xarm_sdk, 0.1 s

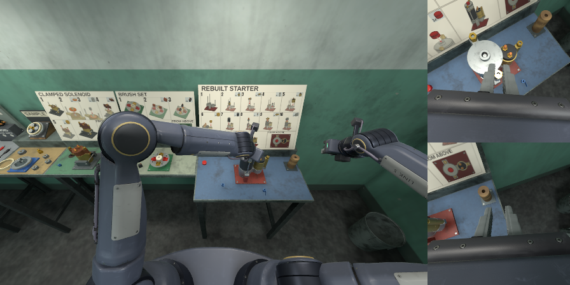R 484 -476 261, 56 -15 -82, -26 -97 0, 21. L 506 -170 225, 50 -38 -77, -61 -79 0, 12. Base. Head 0 45. Camera 54 -2 749, 71 0 -71, 0 -100 0
right.set_servo_cartesian([483.8, -475.8, 261.0, 179.7, -35.3, -14.6])
right.set_gripper_position(166)
left.set_servo_cartesian([506.2, -170.4, 225.2, -179.9, -39.2, -37.5])
left.set_gripper_position(94)
base.move(0.0, 0.0, 0.0)
head.move(0.1, 45.0)

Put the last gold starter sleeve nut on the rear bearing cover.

right.set_servo_cartesian([483.9, -475.8, 260.9, 179.6, -35.4, -14.6])
left.set_servo_cartesian([506.0, -170.4, 222.8, -179.9, -39.3, -37.5])
left.set_gripper_position(171)
base.move(0.0, 0.1, 0.0)
